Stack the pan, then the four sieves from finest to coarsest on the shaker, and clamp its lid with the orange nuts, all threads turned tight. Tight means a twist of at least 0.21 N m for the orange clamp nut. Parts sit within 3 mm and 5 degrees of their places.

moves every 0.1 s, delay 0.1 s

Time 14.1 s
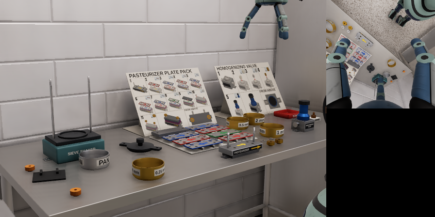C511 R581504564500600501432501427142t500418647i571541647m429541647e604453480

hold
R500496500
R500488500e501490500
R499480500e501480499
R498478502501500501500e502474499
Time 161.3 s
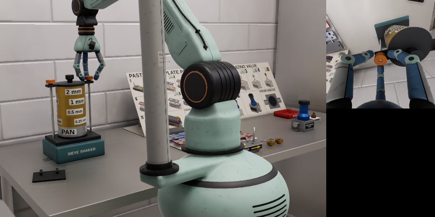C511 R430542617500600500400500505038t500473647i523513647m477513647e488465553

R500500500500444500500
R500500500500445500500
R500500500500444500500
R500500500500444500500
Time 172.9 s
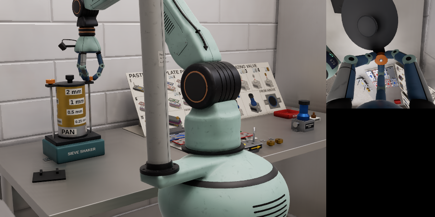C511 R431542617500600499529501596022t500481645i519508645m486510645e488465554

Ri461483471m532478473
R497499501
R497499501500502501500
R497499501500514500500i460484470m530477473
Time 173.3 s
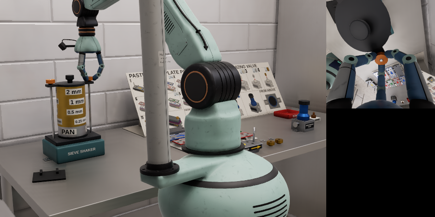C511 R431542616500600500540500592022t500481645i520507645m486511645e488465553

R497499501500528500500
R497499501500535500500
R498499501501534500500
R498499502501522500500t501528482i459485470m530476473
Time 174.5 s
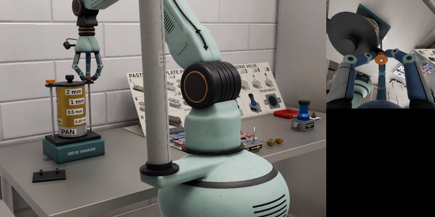C511 R431542616500600500580500560027t500479645i522507646m485513646e488465553

R499493501500498500500t500492500i505506500m492503499
R499489499500494500500t500493501i503506501m490502500
R493482495500482500500
R485477489500469500500i500503501m496500501
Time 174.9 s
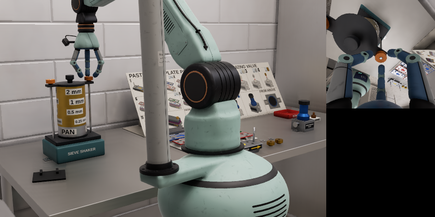C511 R430538616500600500576500565041t500471646i526512646m476516646e488465553

R473484481499459500500i500502500
R464494474499453500500
R458500471500451500500m501499500
R459501471500451500500
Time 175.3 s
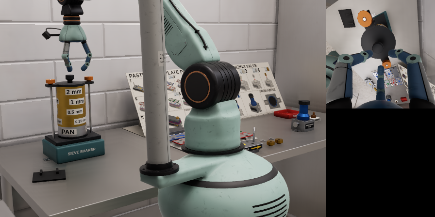C511 R417533608500600500522500597044t500471646i526515647m474516646e483466551

R462506473499452500500
R467511477499456501500
R479516486499466501500
R492517494500477501500
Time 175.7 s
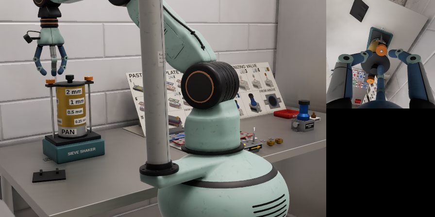C511 R402536597500600500456500590043t500471646i526515647m474515646e474472548

R499515499500488501500
R501512500
R501508500
hold
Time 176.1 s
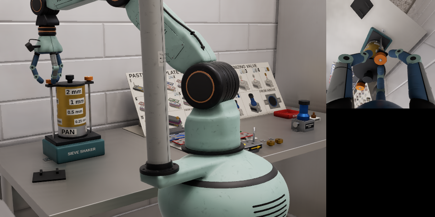C511 R401542596500600500443500582043t500471646i526515647m474515646e472472548

hold
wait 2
R500500500500501500500t500511500i490494500m510494500
R500500500500503500500
R500500500500504500500t500503499i495497498m504497498
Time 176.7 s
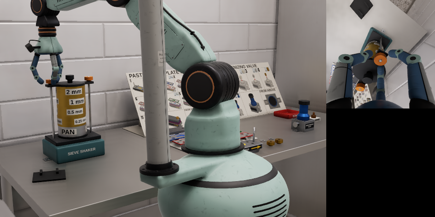C511 R401542596500600500443500582039t500473646i524514647m476514647e472472548

R500500500500503499500t500512494i483490491m516490491
R500500500500503499500t500524487i470483479m529483480
R501499500500507500500t500530482i463479470m536479471
R501499500500524500500
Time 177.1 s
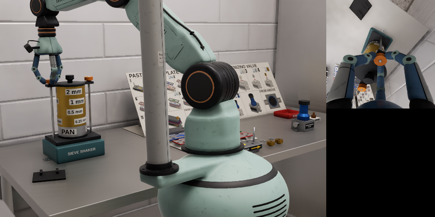C511 R401542596500600500448500585023t500480645i517510645m483510645e472473548

R501499500501541500500m533479472
R500498499501550500500m531477473
R499498499501551500500t500529482i462484470m528475474
R499498500500552500500
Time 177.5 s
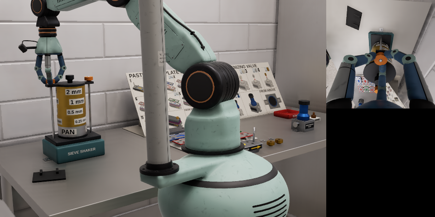C511 R401542596500600500496500600022t500481645i519506645m488513644e472472548

R499498500500549500500
R499498500501531500500i461485470m527474474
R499498500501512500500
Rm527472474
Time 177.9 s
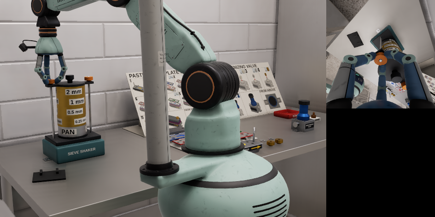C511 R401542596500600500556500583022t500480645i519507645m488513644e473472548

hold
Rt500522487i468489479m524480480
R499497500t500508497i488496495m508492495
R499496501t500499500i501500500m499500500
R499496501t500497500i502501500m497501500
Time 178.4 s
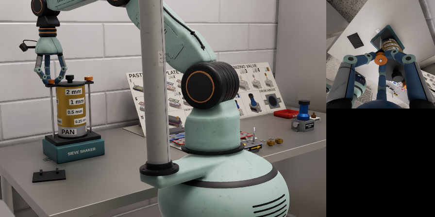C511 R401542596500600500558500581023t500480645i520507645m488513645e473472547

R499495501t500495500i503502500m496502500
R499493500t500484500i513510500m483506500
R500490499t500483501i512510501m480506501
R501480498t500490501i508508501m486503501
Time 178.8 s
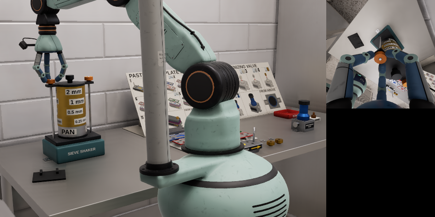C511 R401540596500600500558500581037t500472646i525510646m481516645e473472547

R504471494
R512470484i501502500
R520473472
R526481464
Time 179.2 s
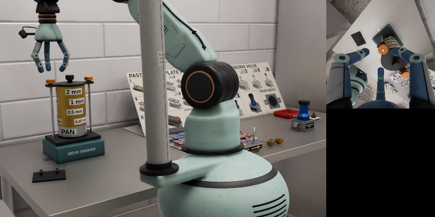C511 R403530593500600500558500581059t500462647i532518647m467519646e476468545

R528490460
R529494460
R529495460
R528496461
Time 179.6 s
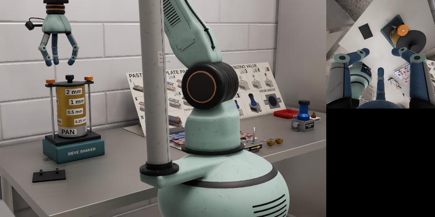C511 R415524576499600501558500581060t500462647i533518647m467519646e490454533

R527496462
R522497469
R516498478
R508499489499500499500
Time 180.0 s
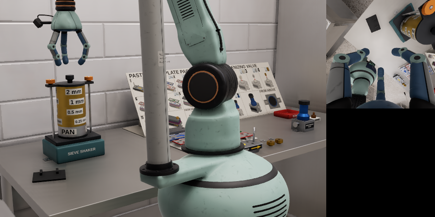C511 R426523560499600501558500581060t500462647i533518647m467519646e504446523

hold
hold
hold
hold
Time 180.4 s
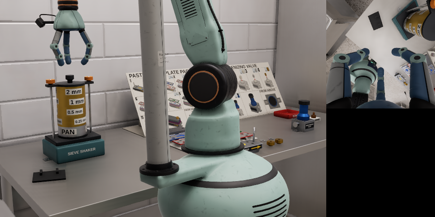C511 R428522557500600500558500581060t500462647i533519647m467519646e506446522

hold
hold
hold
hold
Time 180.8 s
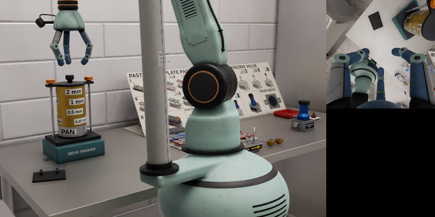C511 R428522557500600500558500581060t500462647i533519647m467519646e506446522

hold
hold
hold
hold
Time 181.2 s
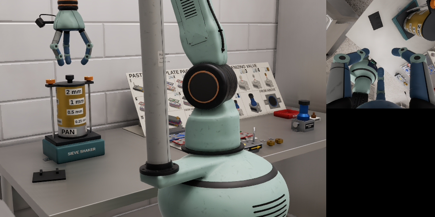C511 R428522557500600500558500581060t500462647i533519647m467519646e506446522

done
